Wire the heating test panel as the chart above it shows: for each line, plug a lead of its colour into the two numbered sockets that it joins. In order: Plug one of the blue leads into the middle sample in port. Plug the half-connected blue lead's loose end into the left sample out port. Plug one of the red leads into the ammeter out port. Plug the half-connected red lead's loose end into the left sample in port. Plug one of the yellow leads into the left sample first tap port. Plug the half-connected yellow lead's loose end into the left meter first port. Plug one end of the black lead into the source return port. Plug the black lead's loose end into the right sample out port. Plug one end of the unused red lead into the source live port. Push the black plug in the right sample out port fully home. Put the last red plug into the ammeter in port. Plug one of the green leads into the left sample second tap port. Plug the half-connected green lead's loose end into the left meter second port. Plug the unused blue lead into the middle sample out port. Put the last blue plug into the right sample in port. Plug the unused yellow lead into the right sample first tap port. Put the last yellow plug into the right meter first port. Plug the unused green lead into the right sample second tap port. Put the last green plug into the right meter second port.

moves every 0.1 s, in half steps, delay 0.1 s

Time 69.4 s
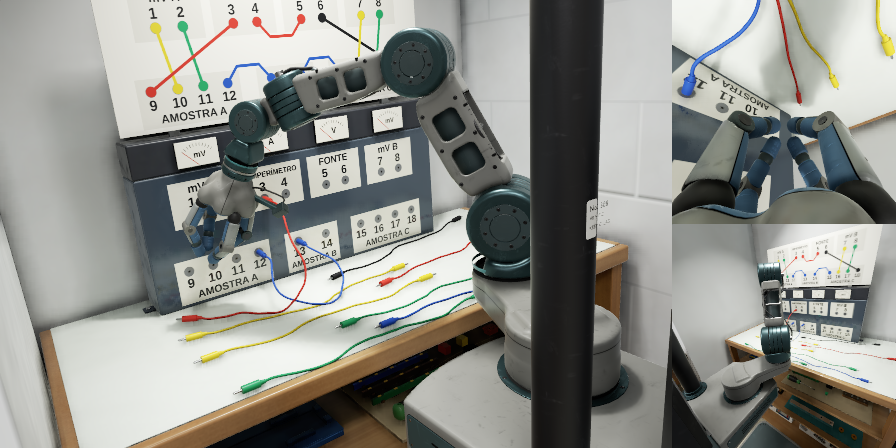C516 R435573494453588511424466445020t500481657i519500658m500520657r481500657e532499464

R452550484500476500500
R463540487500482500500
R477528492500490500500
R487518495
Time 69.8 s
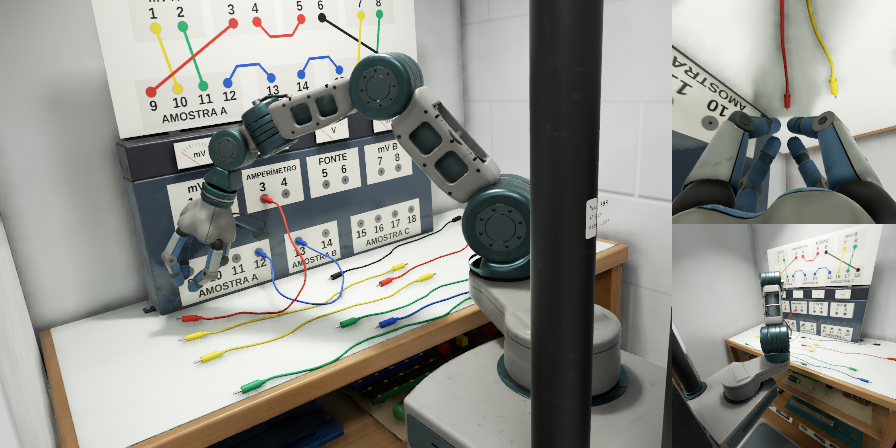C516 R425584490453588502435467432020t500481657i519500658m500520657r481500657e521505468

R496508498
R498502498
R500500498
hold
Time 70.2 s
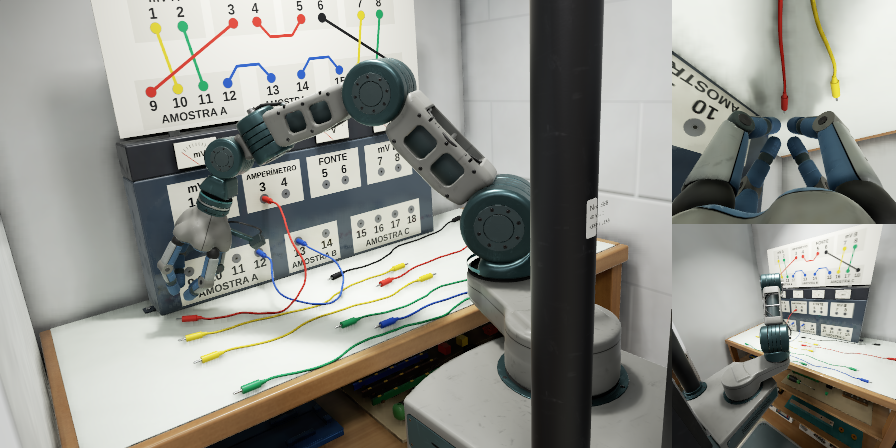C516 R423586489453588501436467431020t500481657i519500658m500520657r481500657e519506468

hold
hold
R500508500
R500520500
R498534500
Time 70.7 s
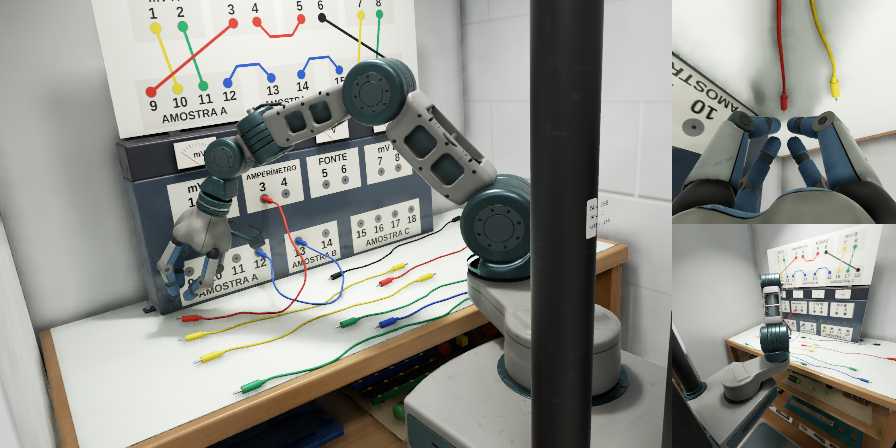C516 R423587489453588501436467431020t500481657i519500658m500520657r481500657e519507468

R498540500
R500540498
R500532498
R500522500
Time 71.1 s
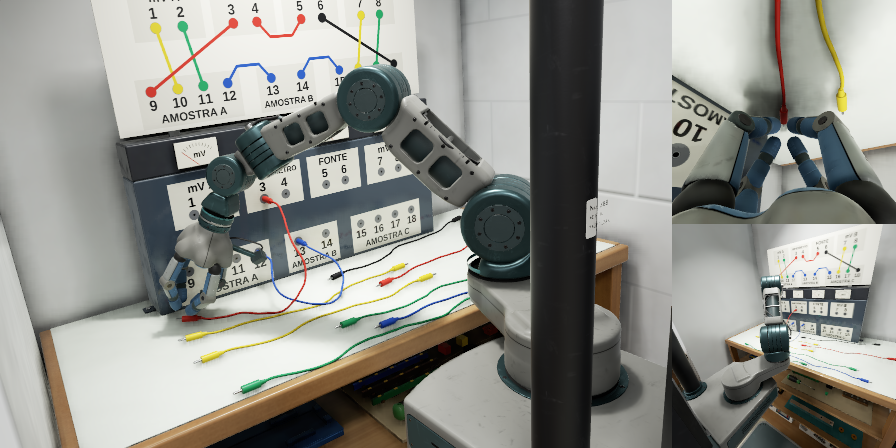C516 R423595489453588501435467431020t500481657i519500658m500520657r481500657e517509468

R500512500t500505500i494500500m500495500r505500500
R500506500
R500504500t500505500i494500500m500495500r505500500
R500504500t500505500i495500499m500495500r505500500
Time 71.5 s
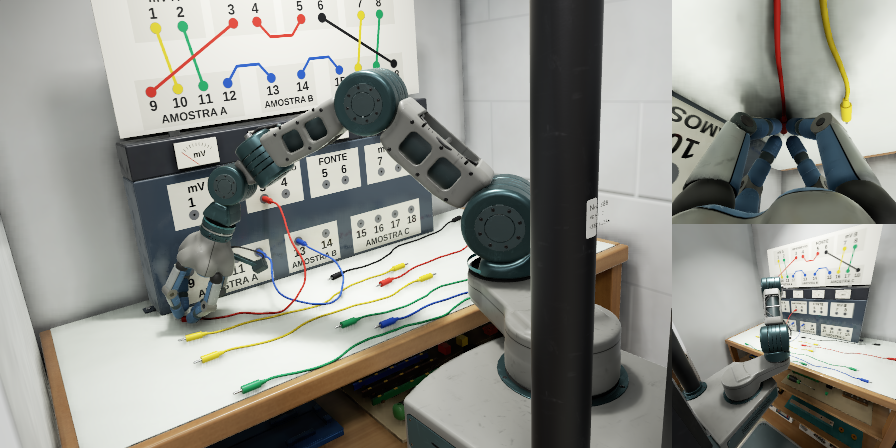C516 R423598489453588501436467431014t500484658i516500658m500516657r484500658e516510469

R500506500t500509495i484500492m500487493r513500493
R500508500t500518489i471500482m500475484r525500484
R498510500t500522486i465500476m500471479r529500479
Rt500520488i468500478m500474482r526500482
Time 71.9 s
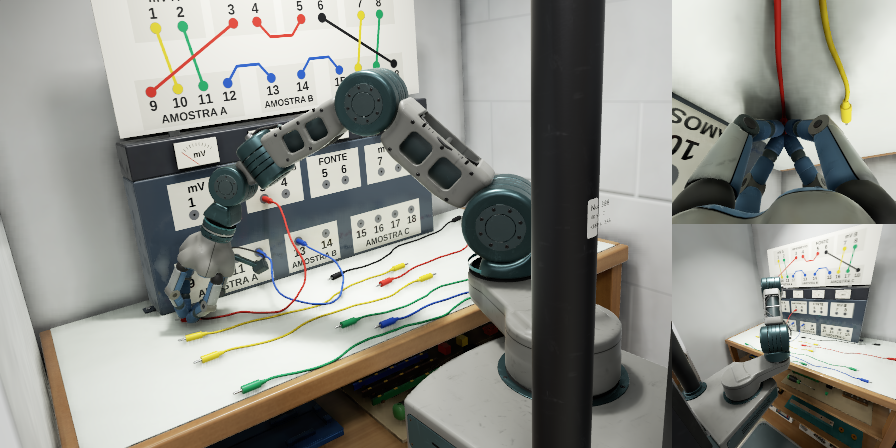C516 R423598489453588502436467431004t500487657i513500658m500510655r490500655e516510469

Rt500522487i466500476m500472480r528500480
R498510500
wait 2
R498504500
R498498500i467500477m500473481r527500481
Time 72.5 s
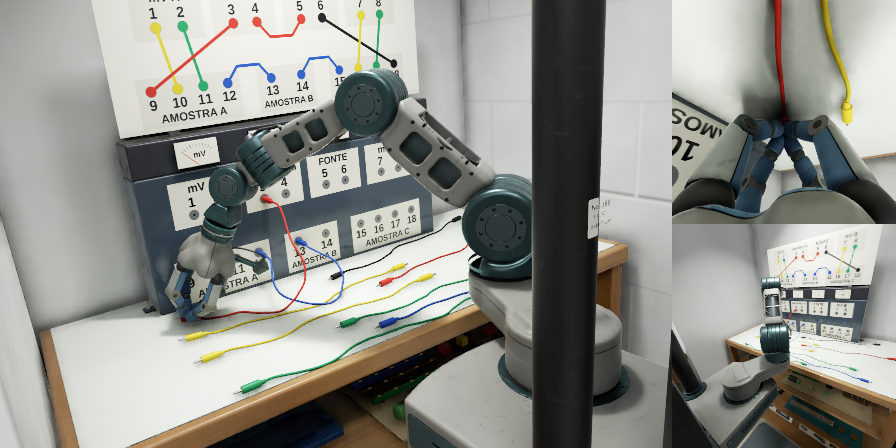C516 R423598489453588502436467431003t500487657i512500657m500509655r491500655e516510469

R500486500
R500470498t500523486i466500475m500472479r528500479
R502460498500506500500t500524485i465500474m500471478r530500478
R504458500500512500500i464500474m500470478r530500477
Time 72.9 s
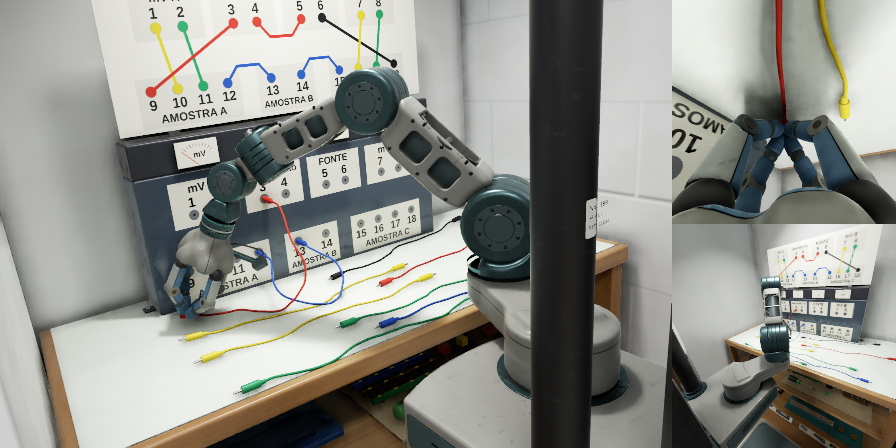C516 R423595489453588501436467431003t500487657i512500657m500509655r491500655e517509468

R508462497500518500500
R512468495500526498500
R512476495500532498500
R512482495500536498500
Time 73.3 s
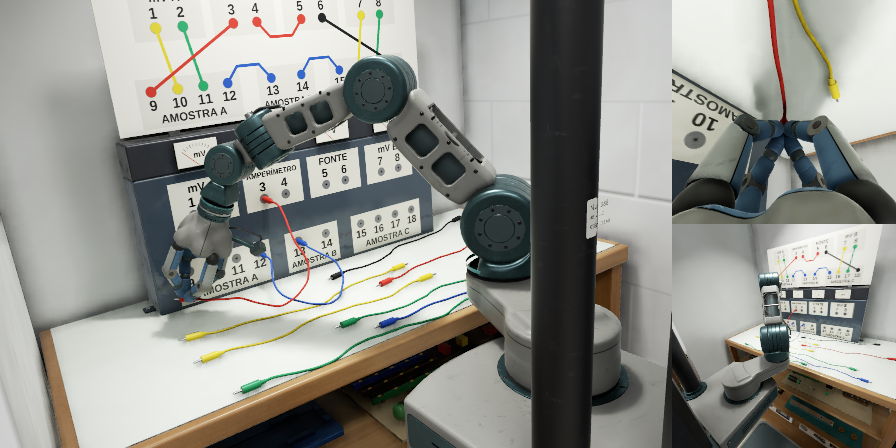C516 R425587489454588507427467440003t500487657i512500658m500509655r491500655e520505465

R516486495500538498500
R515486493500540498500
R513486493500540498500
R512486495500540498500
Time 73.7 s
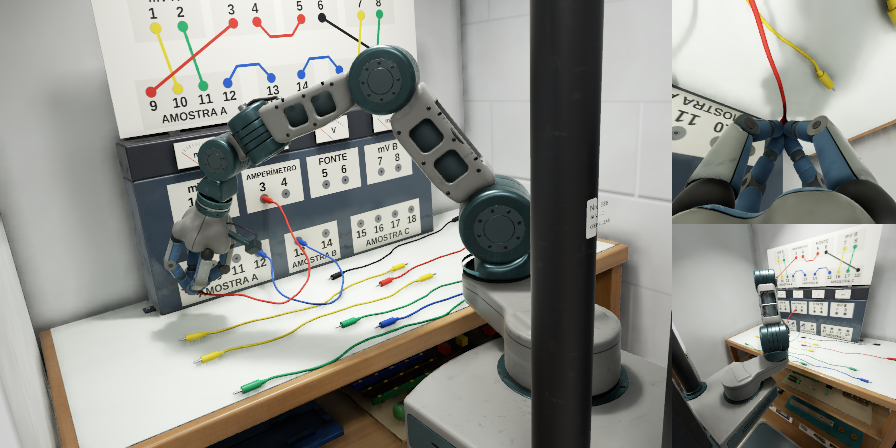C516 R428584488459589519413467463003t500487657i512500658m500509655r491500655e521502459

R513486493500540498500
R513486493500538498500
R512486495500538498500
R508488499500536500500
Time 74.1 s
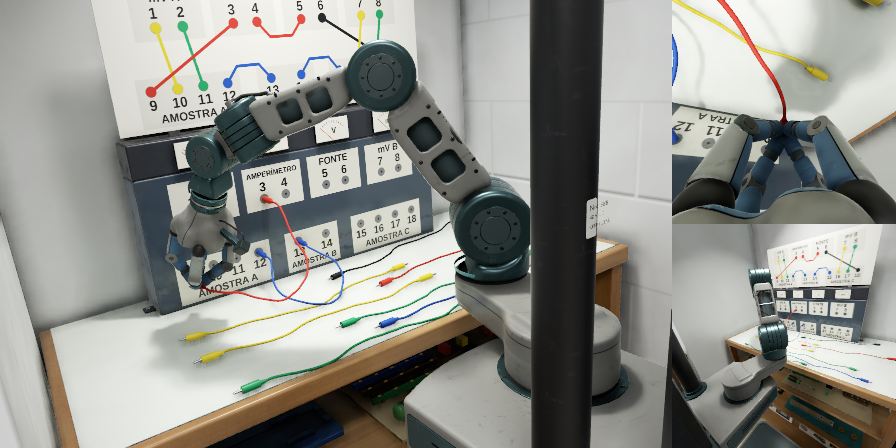C516 R431581487467590530406468490003t500487657i512500658m500509655r491500655e519500455

R501494508502530500500e479512490
R496500516502524498500
R490506523500516498500
R486508525500508500500
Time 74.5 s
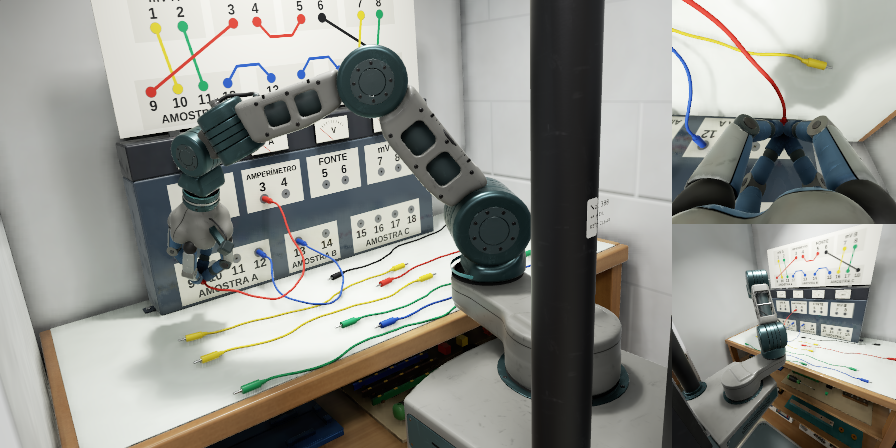C516 R432579488475590536406469512003t500487657i512500658m500509655r491500655e515502452

R488508521
R491506515
R495502509
hold
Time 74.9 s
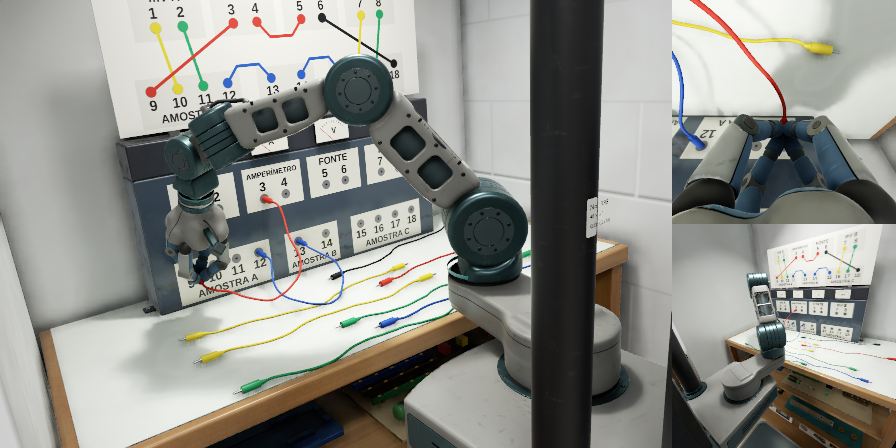C516 R429581493476590537406469515003t500487657i512500658m500509655r491500655e511504454

hold
hold
hold
R497500506
R493500511
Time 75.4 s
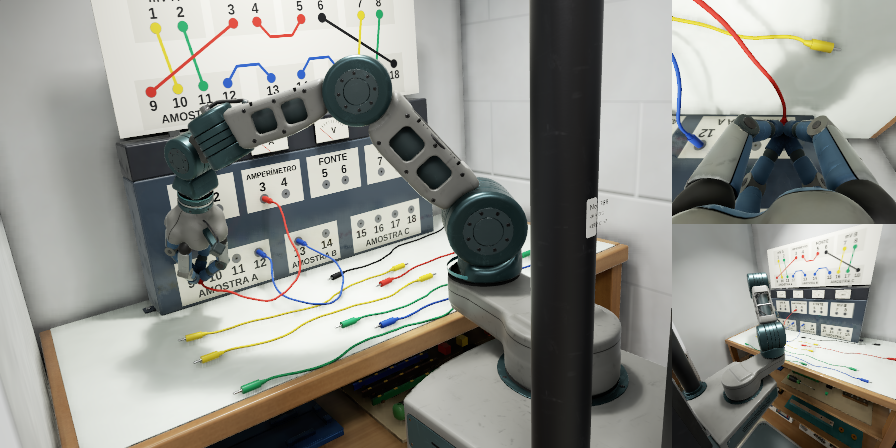C516 R429581493476590537406469515003t500487657i512500658m500509655r491500655e511504454

R488500519
R484498524498498500500
R486498523
R488500519
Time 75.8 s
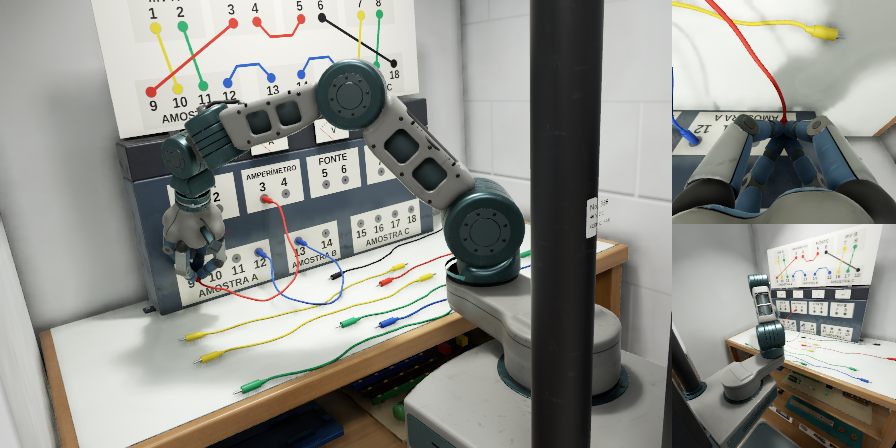C516 R427581497476590537406469515003t500487657i512500658m500509655r491500655e508506455

R491500515
R493500509
R497500506
R496500504
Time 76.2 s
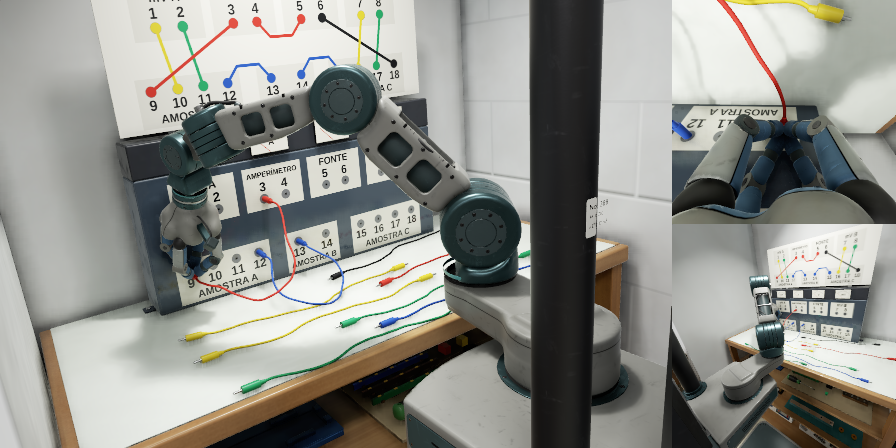C516 R424581500476590536406469515003t500487657i512500658m500509655r491500655e506507457

R498500504
hold
hold
R499500506506500503500
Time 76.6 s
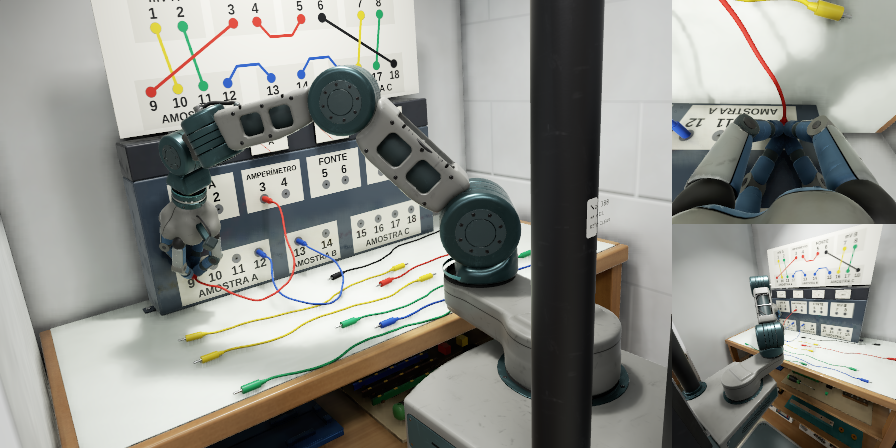C516 R424581500476590536406469515003t500487657i512500658m500509655r491500655e506508457

R499500508513500507500
R497498512515500509500
R497500512513500509500
R495498514509500507500
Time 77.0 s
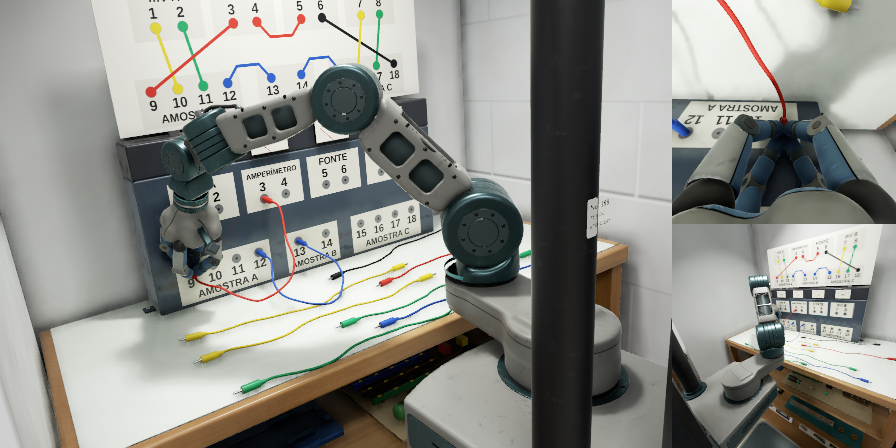C516 R424581501473587542407465512003t500487657i512500658m500509655r491500655e507507456

R492498519
R490498521
R490498523
hold
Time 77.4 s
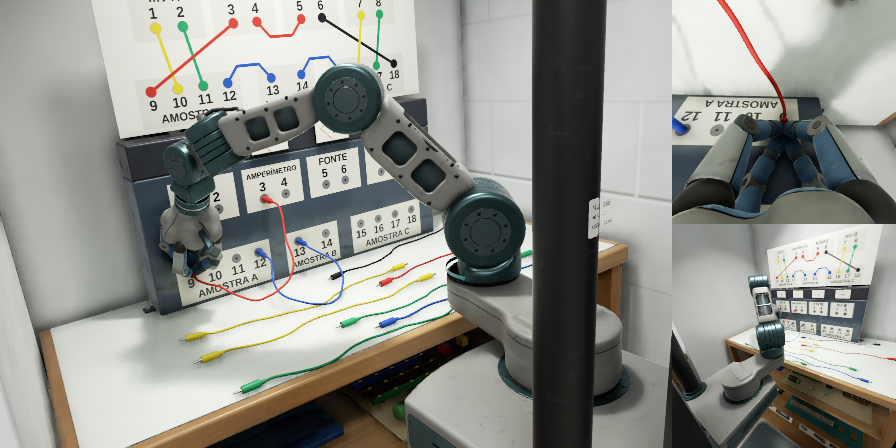C516 R423581502471585544408463511003t500487657i512500658m500509655r492500655e507507456

R494498517502500502500
R497498510
R500498504
R504498500
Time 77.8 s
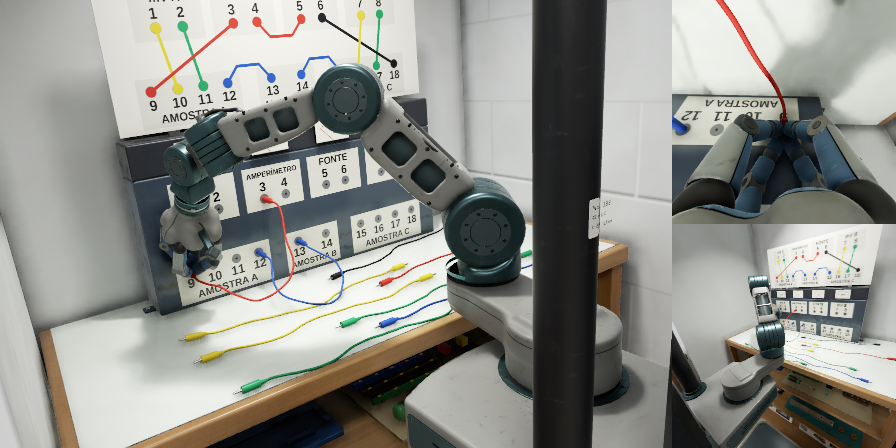C516 R423581502470584545408462511003t500487657i512500658m500509655r492500655e507507455

R504498498
R504500498
R504498496
hold
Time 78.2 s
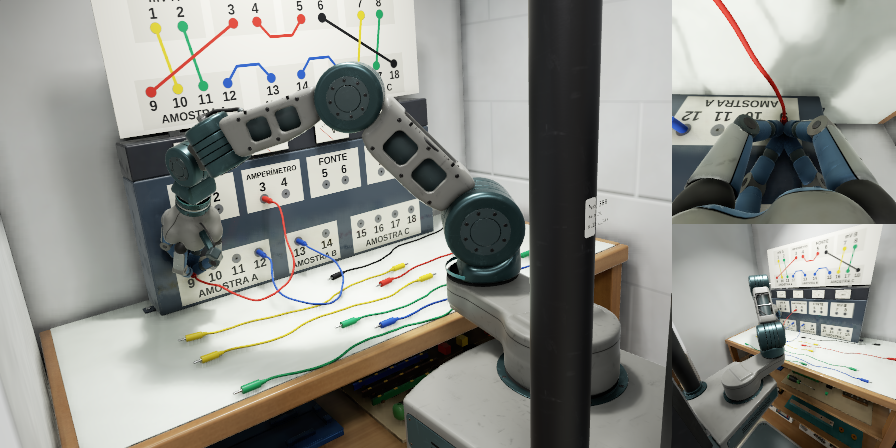C516 R423581502470584545408461510003t500487657i512500658m500509655r492500655e508506455

hold
Rm500471478
Rt500517489i473500481m500479485r521500485
Rt500505496i491500493m500496496r504500496
Rt500495500i505500499m500509502r491500502
Rt500494501i507500500m500510502r490500502
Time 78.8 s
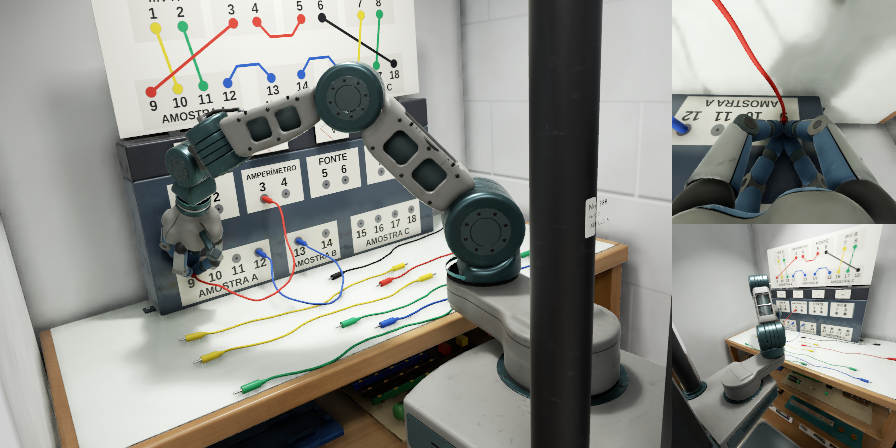C516 R423581502470584546408461510005t500486657i513500657m500510655r490500655e508506455

R502500496t500494501i507500500
Rt500495501i505500501
Rt500499500i502500500m500503501r495500501
R500500504t500501500r495500502
Ri499500500
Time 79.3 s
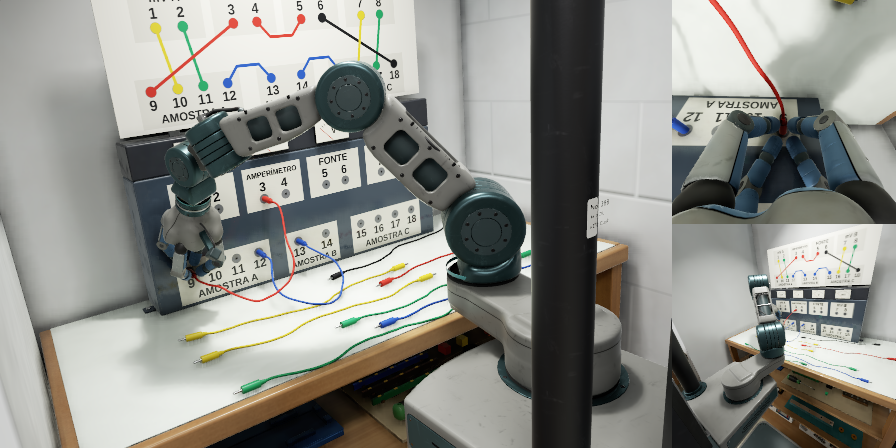C516 R424581501470584545408462510018t500480657i520500657m500517656r483500656e508506455

Rm500503502r495500503
Rr494500503
R502496502500502500500m500504502
R506490497r493500503
R515484487500504500500
R526482473500508500500
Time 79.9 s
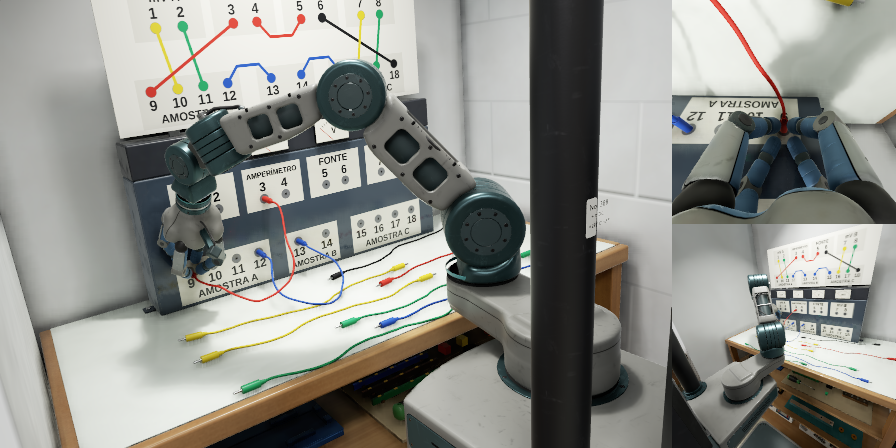C516 R425579501470584546408461511020t500481657i519500657m500520658r480500658e509506454

R540482454498516500500m500499499r501500499
R553482441498522498500m500498499r503500498
R566486432500528498500r504500498
R573490427498532498500
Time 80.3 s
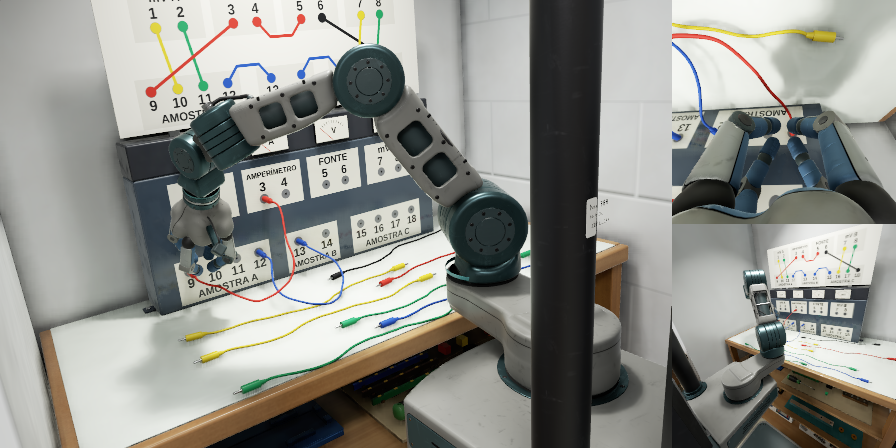C516 R435575491476584548411462523020t500481657i519500657m500520658r479500658e514501450

R577494424498534498500
R579494426498534498500
R582496436498536498500
R584498454498536496500
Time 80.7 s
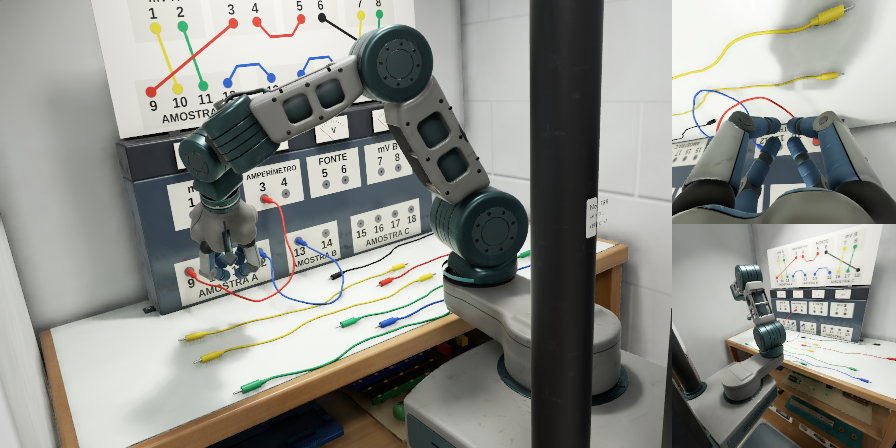C516 R451574476488585551419462544019t500481657i519500657m500519658r481500657e521497443

R585502482498536496500e526498498
R587506504498536498500
R593510529498536498500
R593512548496536498500
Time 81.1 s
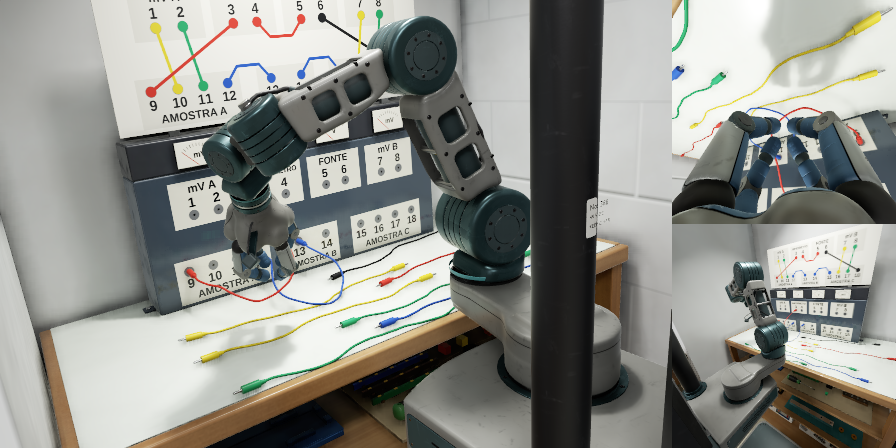C516 R470574473502586552433463564019t500481657i519500657m500519658r481500657e528495442

R592514556496534498500
R594514559498534498500
R594514557498534500500
R592514558498534500500
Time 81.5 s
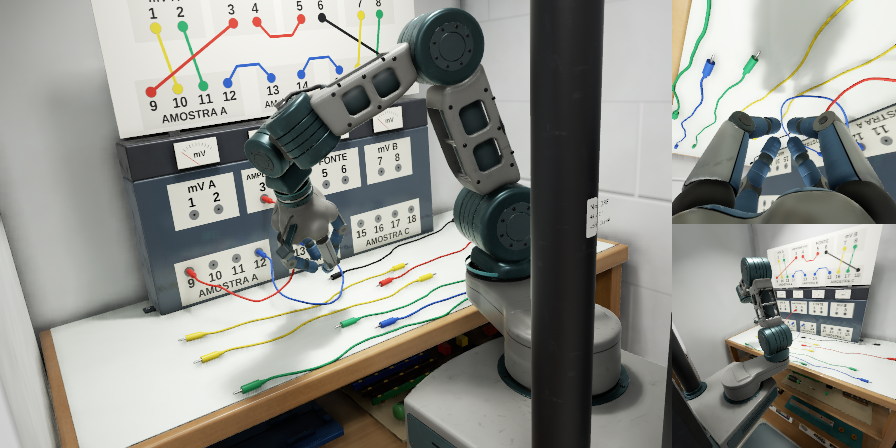C516 R491578485515586548451464580019t500481657i519500657m500519658r481500657e539493448

R592512558498534500500
R590512560498534500500
R584512564498534500500
R577512569498534500500
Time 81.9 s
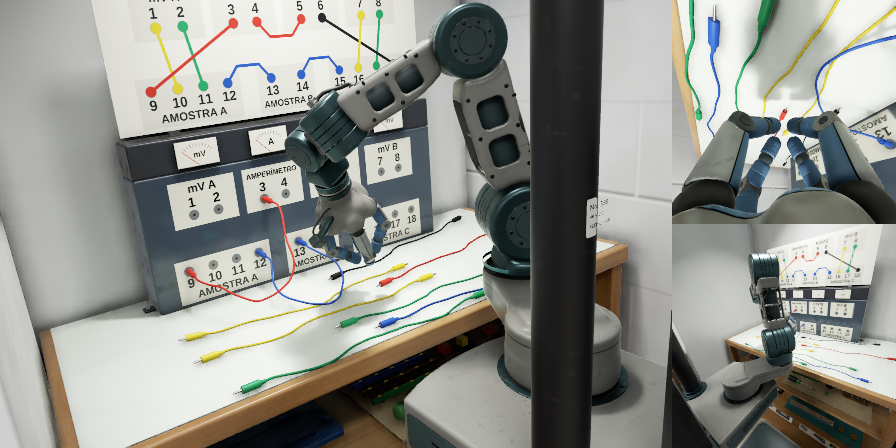C516 R510580498526587542473465590019t500481657i519500657m500519658r481500657e549492453

R559508577498534500500
R542506584498534502500
R527508590500532502500
R516510587500528500500
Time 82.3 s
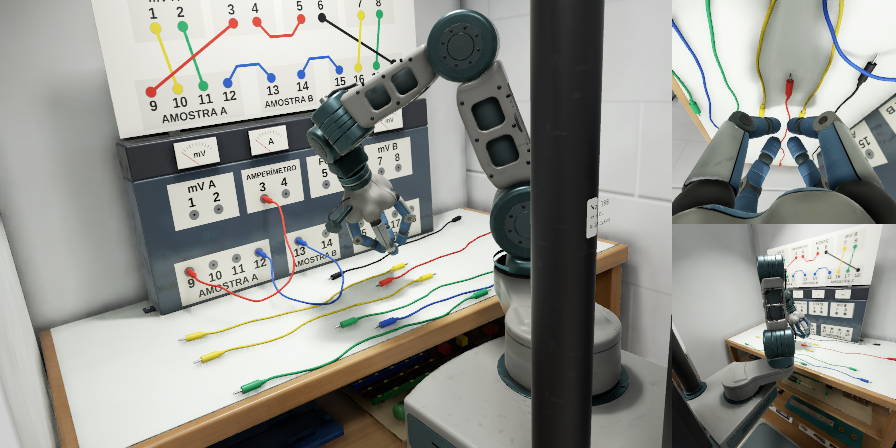C516 R522582515534588532497467594019t500481657i519500657m500519658r481500657e550494459

R509512571500520500500
R507512554502514502500
R507512531502508502500
R505510516e499512512
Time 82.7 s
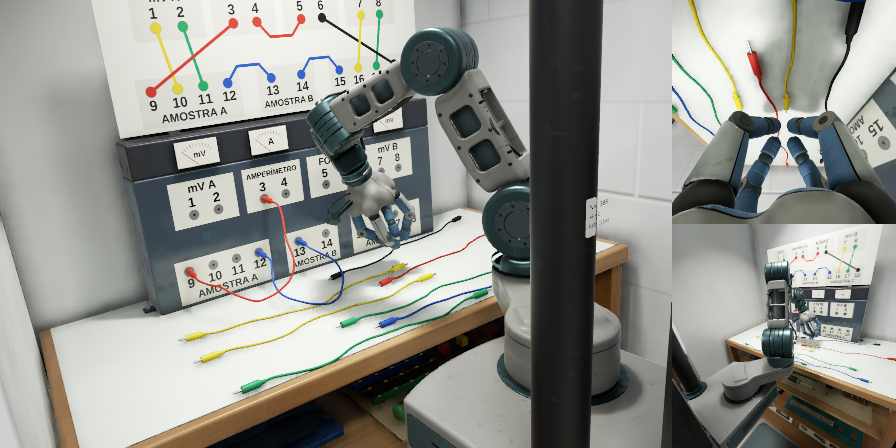C516 R525585529538589526511467594019t500481657i519500657m500519658r481500657e543498469

R503506506502500500500
hold
R498500498
hold
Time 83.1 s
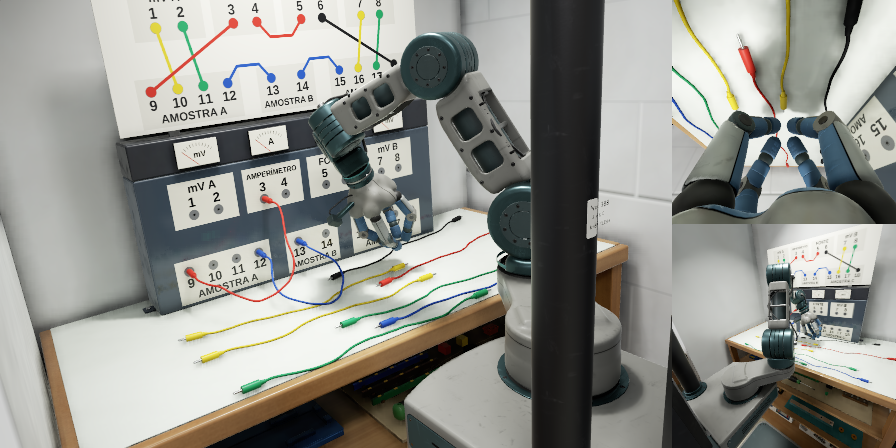C516 R525586530538588527512467594019t500481657i519500657m500519658r481500657e543499470

hold
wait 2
R500508500
R500518500
R502532500
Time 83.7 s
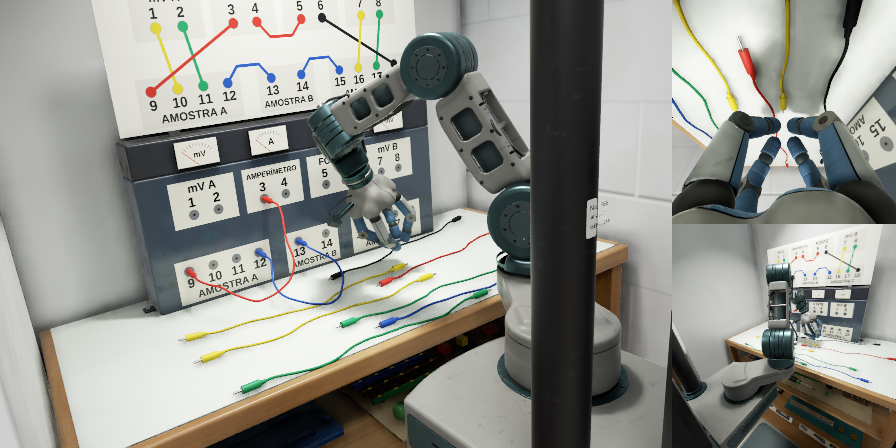C516 R525587530538588527512467594019t500481657i519500657m500519658r481500657e542500470

R502542500498500500500
R500540498
R500532500500500500500
R500520500
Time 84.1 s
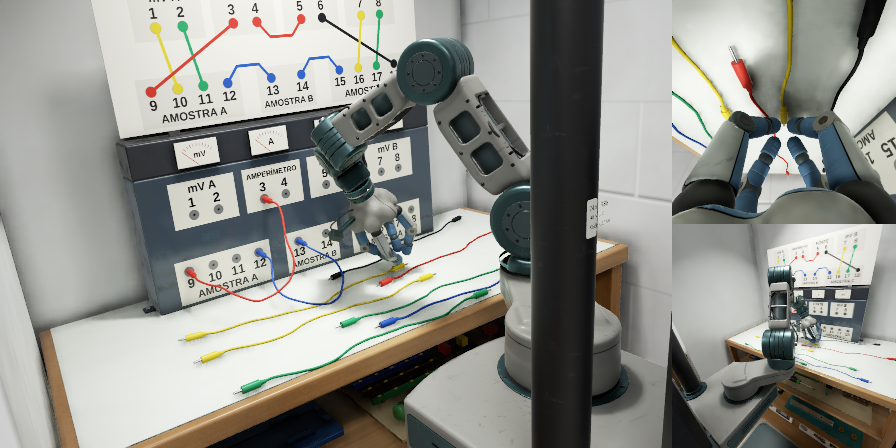C516 R525595530539588526512467594019t500481657i519500657m500519658r481500657e541502472

R500512500t500505500i496500500m500495500r505500500
R500506500
R500504500t500505500i496500500m500495500
R500504500t500504500i495500500m500495500r505500500
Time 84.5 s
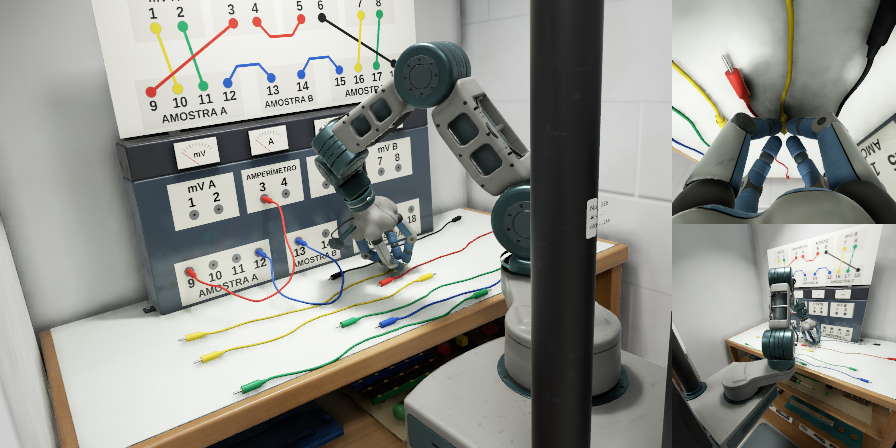C516 R525598530539588526512467594013t500484658i517500657m500516658r484500657e540503473

R500506500t500504498i494500497m500494497r506500497
R502506500t500514493i480500489m500480489r519500489
R502508502t500521487i469500479m500470479r529500480
R502508502
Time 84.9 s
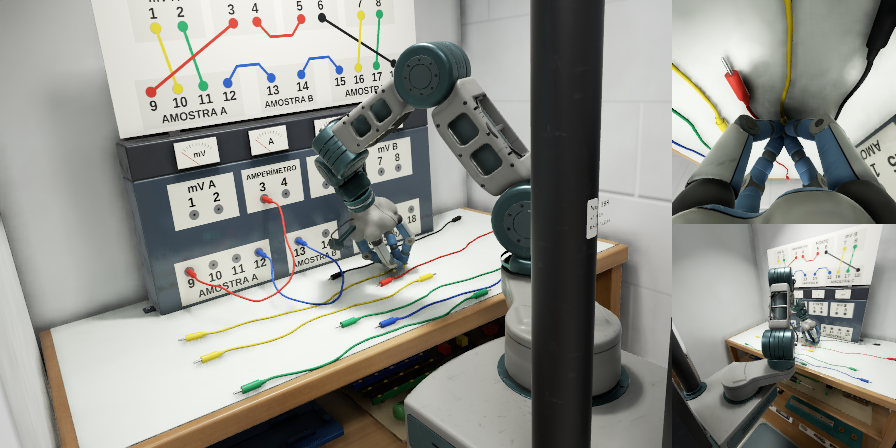C516 R525598530538588526512467594004t500487657i514500657m500510656r489500656e540503473

Rm500474482
Rm500475482
Ri471500481r525500483
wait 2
R502502502m500476483
R502496502
R502484500
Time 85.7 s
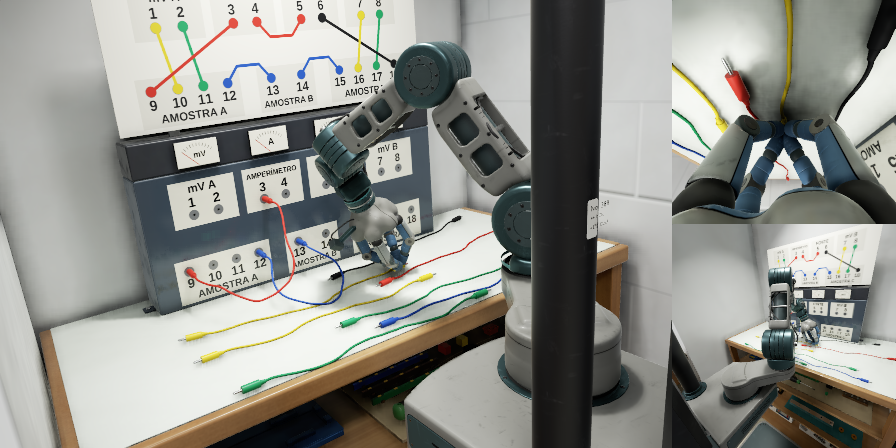C516 R525598530538589526512467594001t500488657i513500657m500508655r491500655e540503473

R502472496t500518489i473500482m500477484r523500484
R502466484500494500500t500514493i479500488m500483490r517500490
R505466469500490500500t500511495i483500491m500488493r513500493
R511474449500484500500
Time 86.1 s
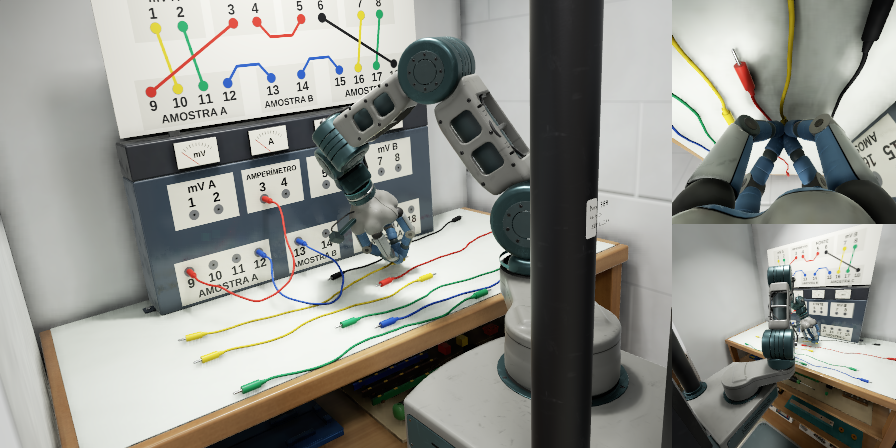C516 R525594528538589527510467594002t500488657i514500657m500508655r490500655e542500470

R514484430500478500500t500511494m500487492
R518496412500472500500
R517506400498468500500t500514492i479500488m500483489r517500489
R507506399498466500500t500516491i476500486m500480487r521500487
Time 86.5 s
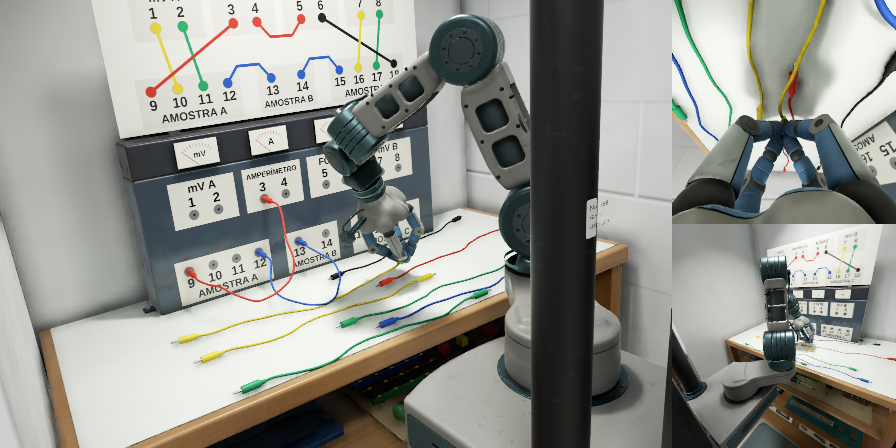C516 R528590514533588533495466594002t500488657i514500657m500509656r490500656e554494460

R489504407498466498500t500518489i473500482m500477484r524500484
R466500417496466498500t500520487i470500479m500474481r527500481
R445496425496466500500t500522485i467500476m500471478r529500478
R425490433498466500500t500523485i465500475m500470477r531500477
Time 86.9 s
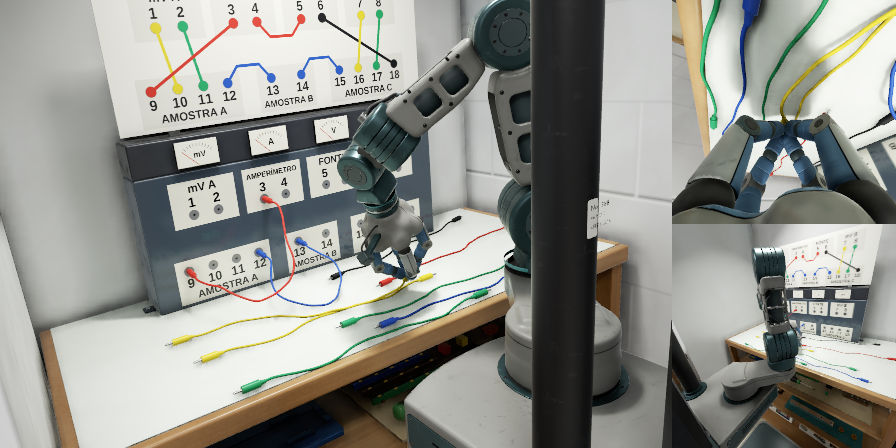C516 R526591494523589540471467590001t500488657i514500657m500508655r491500655e563491453

R414486440498466500500t500521486i468500478m500473480r528500480
R408486442498466500500t500519488i471500481m500476483r525500483
R408486442498466500500t500514493i479500488m500484490r517500490
R408484442498466500500t500511494i483500490m500488492r513500492
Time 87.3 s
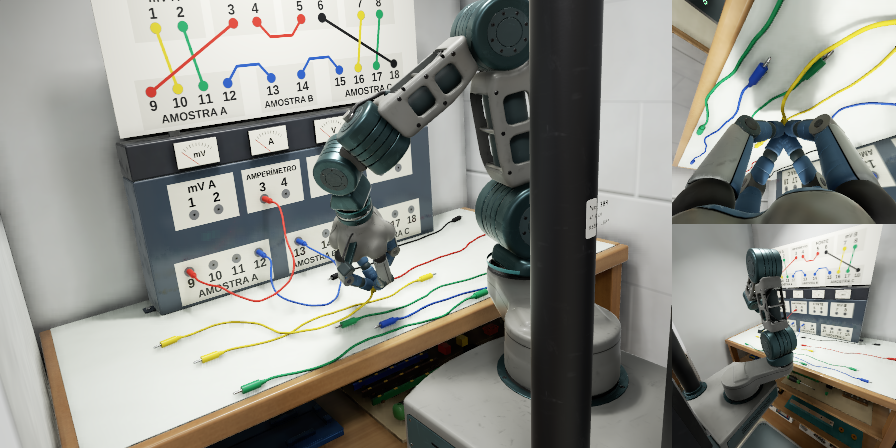C516 R509588481512589544449468580001t500488657i514500657m500508655r491500655e557491451

R407484447498466500500
R405482453500466500500m500487492
R404480459500468500500
R403478469500470500500t500513492i479500488m500483490r517500490e450512481
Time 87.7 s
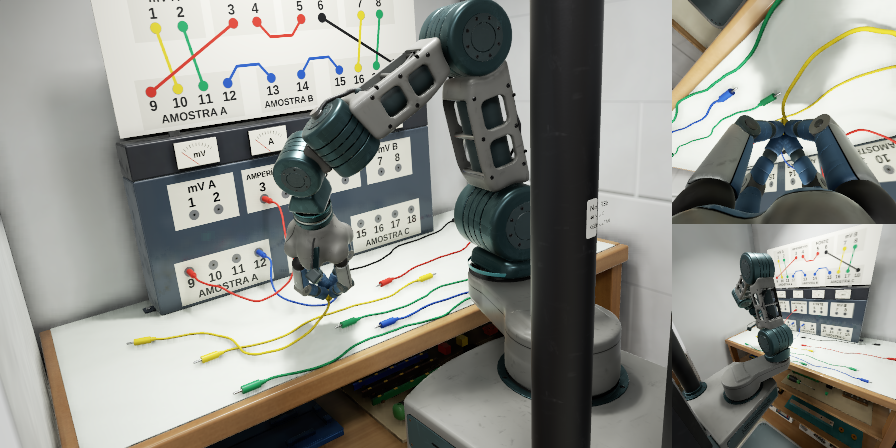C516 R488584469501589545431469565002t500488657i514500657m500509655r490500656e546492447

R406476485500470500500t500512493i481500489m500485491r516500491e454516484
R412478506498470502500t500515491i478500486m500482488r519500488e459510496
R418484528498470502500t500517490i474500484m500479486r522500486e464508505
R427490553500470502500t500519488i471500481m500475483r525500483
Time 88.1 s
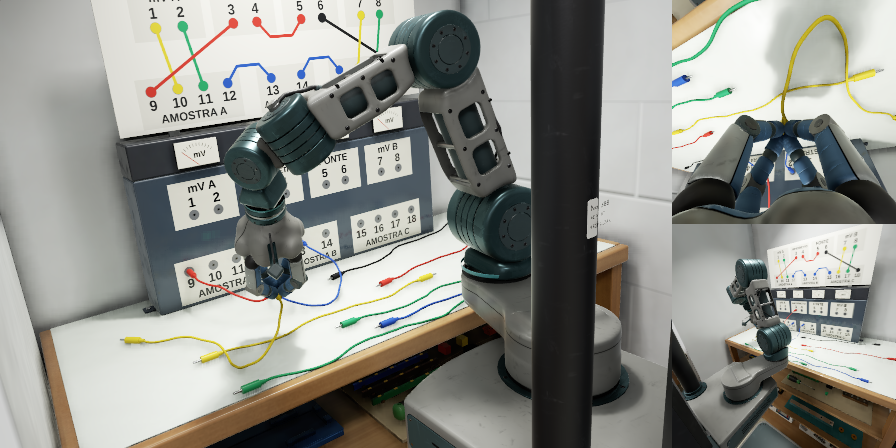C516 R468579465492590543418469548002t500488657i514500657m500509655r490500656e535494444

R434492572500472502500t500521486i468500478m500473480r528500480
R442496586500472502500t500523485i465500475m500470477r531500477
R444502590500474502500
R452506587500478502500
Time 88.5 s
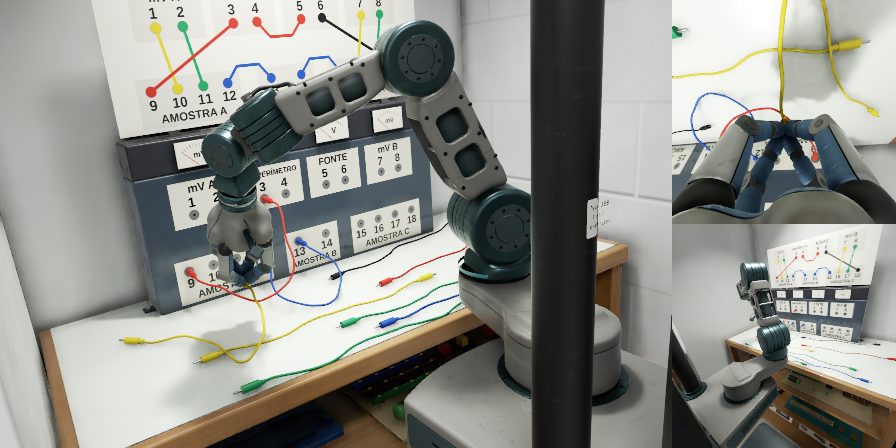C516 R453578479483590540409470530001t500488657i514500657m500508655r491500655e529496448

R457508578500482502500
R466510563500488502500
R472510547500494502500
R481508532
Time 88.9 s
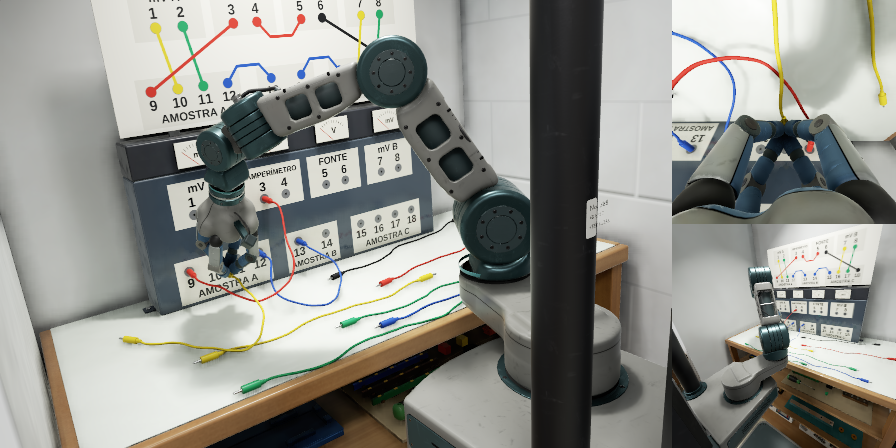C516 R443580495478590537406470517001t500488657i514500657m500508655r491500655e522500455

R490506519t500521486i468500477m500473480r528500479
R497502508t500516491i476500485m500481487r520500487
Rt500511495i483500491m500488493r513500493
R500500500t500511494r513500492
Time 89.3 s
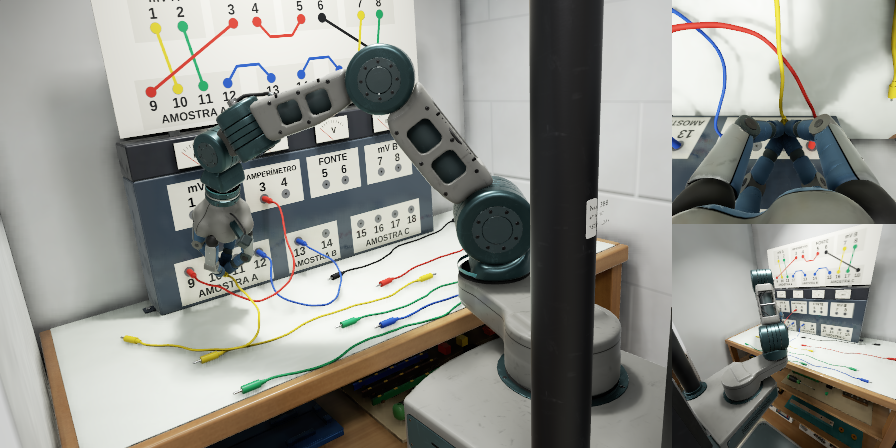C516 R440581500477590537406469517001t500488657i514500657m500508655r491500656e519502457

hold
R500500500500498500500
hold
R500500500500500500500
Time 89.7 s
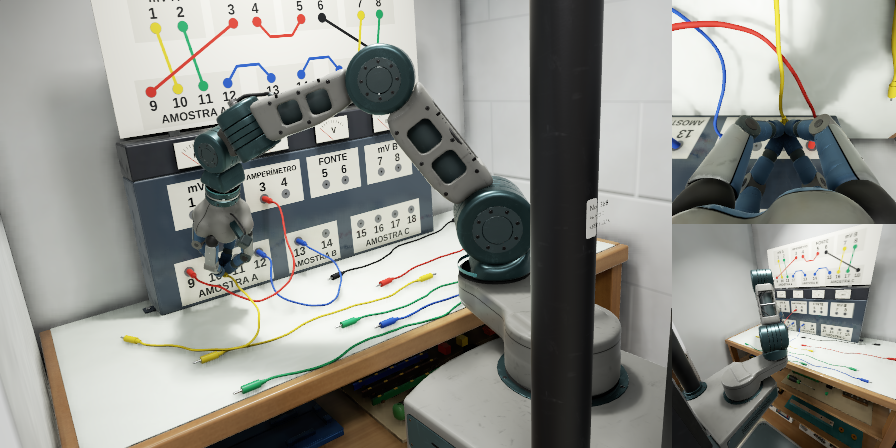C516 R440581500477590537406469516002t500488657i514500657m500509656r490500656e520502457

hold
R500500500
hold
hold
R499500506
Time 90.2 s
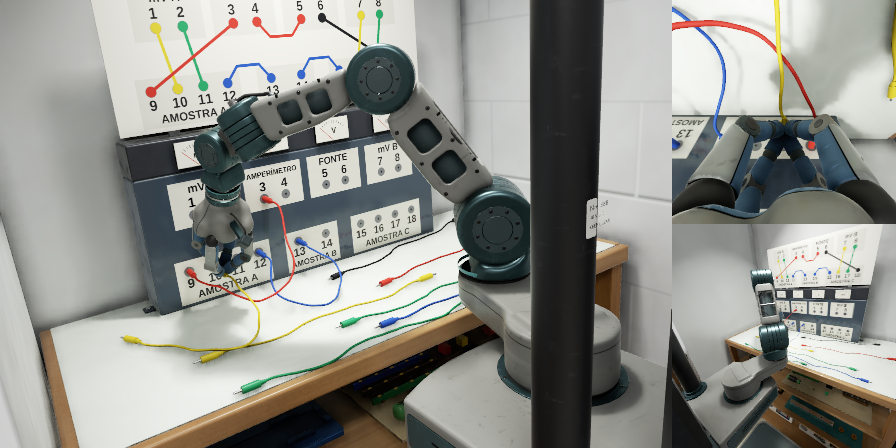C516 R440581500477590537406469516002t500488657i514500657m500509656r490500656e520502457

R495500513500502500500
R490500519500504500500
R486500525500504500500
R488500525500504500500
